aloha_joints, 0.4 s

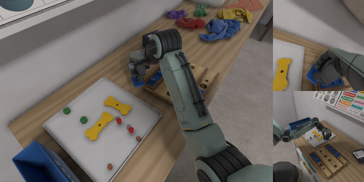R joints 21 26 97 2 -86 1, 688 -205 119, 2 5 -100, 93 -36 0, 9, tips 20 42 149, 31 71 150, 9 70 150, -13 51 68. Torso joints 609. Base. Camera 362 101 573, 47 -42 -78, -69 -72 -3
[0.374, 0.446, 1.701, 0.043, -1.497, 0.024, 0.08, 0.020, 0.042, 0.149, 0.031, 0.071, 0.150, 0.009, 0.070, 0.150, -0.013, 0.051, 0.068, 0.609, 0.000, 0.000, 0.000]

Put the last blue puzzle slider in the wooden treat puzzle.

[0.502, 0.408, 1.764, -0.054, -1.525, 0.177, 0.00, 0.020, 0.049, 0.146, 0.030, 0.067, 0.149, 0.008, 0.066, 0.149, -0.013, 0.051, 0.068, 0.609, 0.000, 0.000, 0.000]
